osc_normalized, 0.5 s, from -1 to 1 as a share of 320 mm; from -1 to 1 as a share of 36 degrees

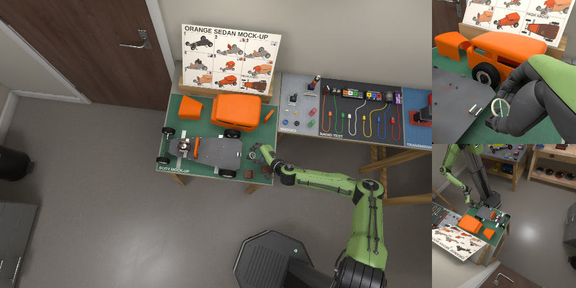R 439 -500 962, 49 12 -86, 46 -88 14, 27, tips 15 26 124, 23 68 126, 6 68 125, -10 42 56. Base. Camera 490 -169 2220, 10 -24 -97, -93 -38 0

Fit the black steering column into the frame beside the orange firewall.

[0.179, 0.084, 0.243, -0.128, -0.089, -0.079, 0.74, 0.000, 0.000, 0.000, 0.000, 0.000, 0.000, 0.000, 0.000, 0.000, 0.000, 0.000, 0.000, 0.000, 0.000, 0.000]
